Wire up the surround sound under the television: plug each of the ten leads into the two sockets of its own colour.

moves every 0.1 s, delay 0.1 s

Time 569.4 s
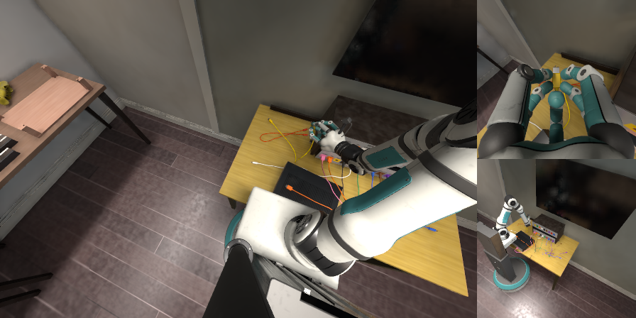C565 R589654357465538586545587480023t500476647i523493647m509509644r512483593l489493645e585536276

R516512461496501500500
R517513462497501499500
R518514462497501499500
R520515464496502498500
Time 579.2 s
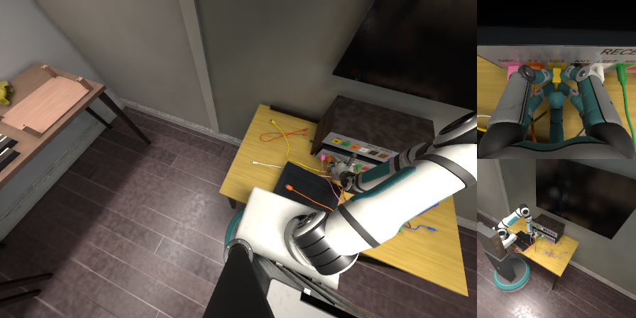C565 R636705337525570567536557426020t500478646i522494647m504509644r512483593l489499644e611560288

R505496511l516502489
R504495510m493486490
hold
Rm494485490
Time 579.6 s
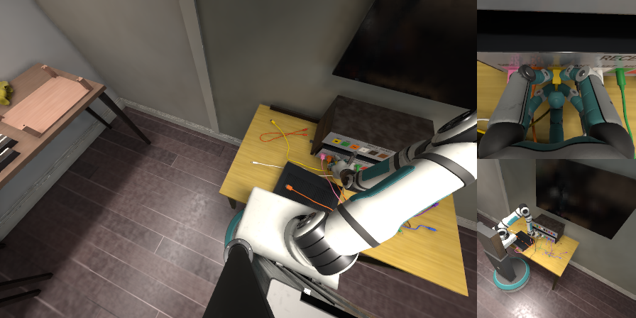C565 R637705340525571566536557426021t500478646i521493647m504511644r512483593l488500644e609560289

hold
hold
hold
hold
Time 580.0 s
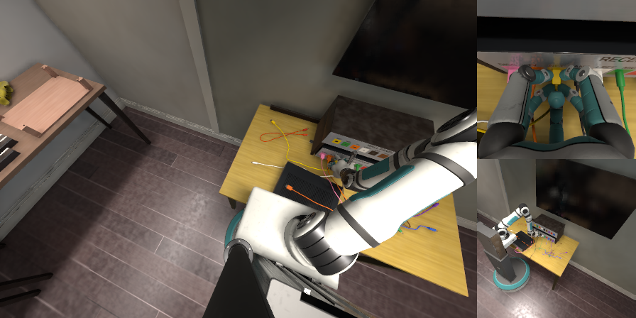C565 R637705340525571567536557426020t500478646i521493647m504510644r512483593l488499644e609560289

hold
hold
hold
R501497498
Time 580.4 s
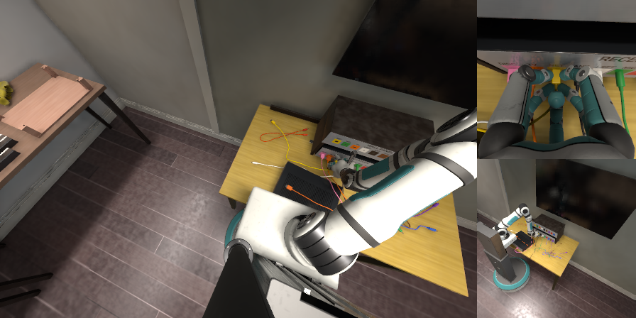C565 R637705340525570567536557426020t500478646i521493647m504510644r512483593l489498644e609560289

R500499494
R499500492m493488491
R498501492501500500500m493492493l514507489
R498501494m494496496l509507492
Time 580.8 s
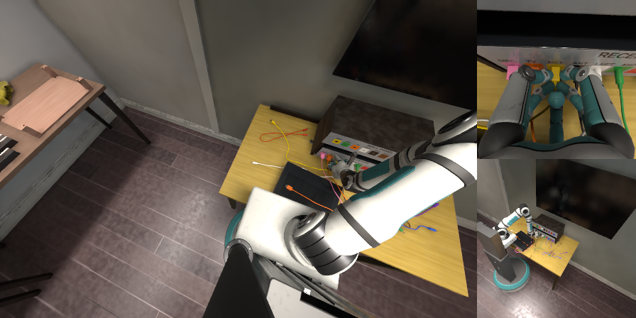C565 R636705338525570567536558427016t500478646i521493647m505502641r512483593l494495641e611560288

R499501496m492496495l508509493
hold
Rm492495494
hold
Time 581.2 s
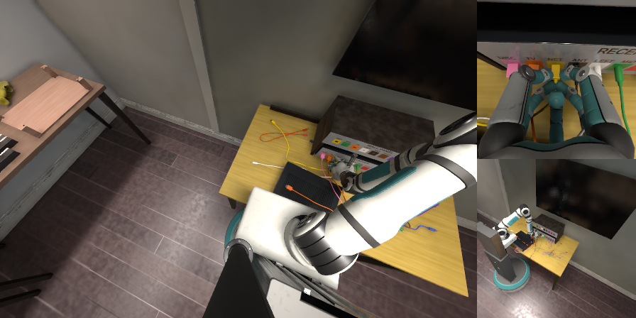C565 R636705337525569568536558427016t500478646i521493647m504502641r512483593l494495641e611561288

Rm506508504l493498501
Rm505506501l492497500
hold
Rm505509502l488497504
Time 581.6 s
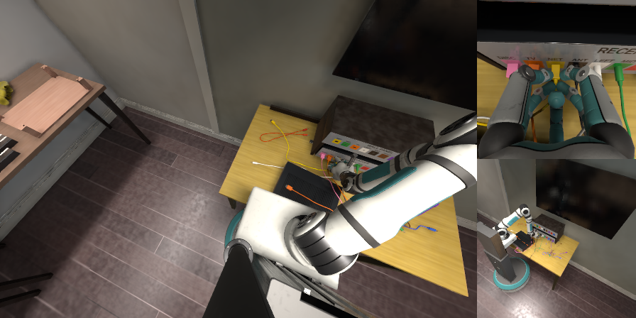C565 R636705337525569568536558427020t500478646i521493647m508507642r512483593l489494641e611561287

Rm504508504l493500505
Rm502506504l497501504
Rl500502502
hold
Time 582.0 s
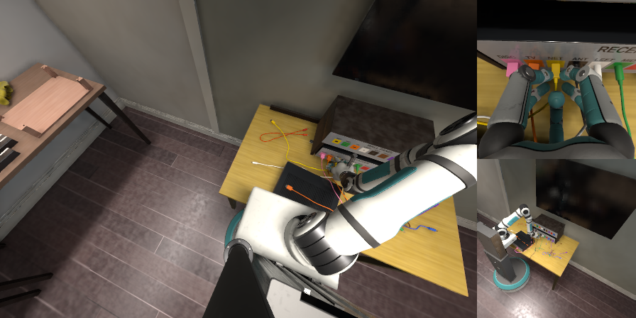C565 R636705337525569568536558427025t500478646i521493647m512514645r512483593l482493646e611561288

Rm499501501l501501501
hold
hold
hold
R494486494500499500500
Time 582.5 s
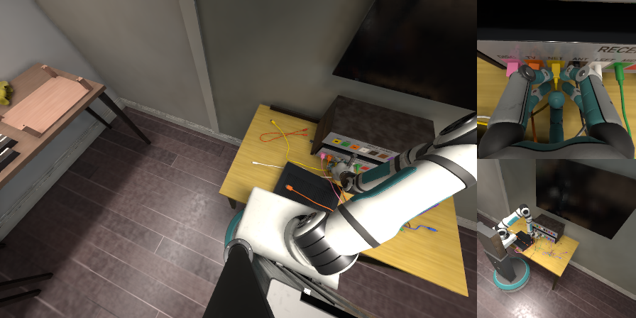C565 R636705337525569568536558427025t500478646i521493647m511514646r512483593l483494647e611561288

R486474490499496500500
R472473496498491500500
R459481506498486500500
R453488515498483500500
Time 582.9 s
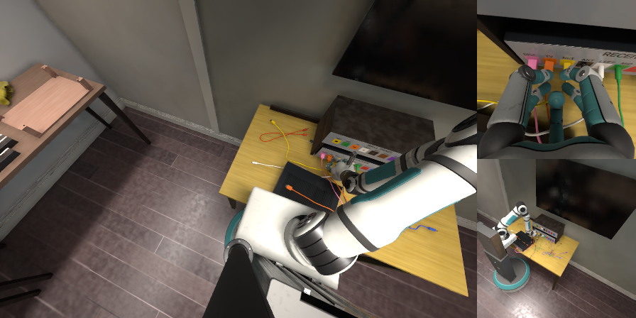C565 R625696336516571568545556431025t500478646i522493647m510514647r512483593l483494647e603551284

R452492520498482500500
R452494522498483501500
R454495523498484501500
R457495527498484501500
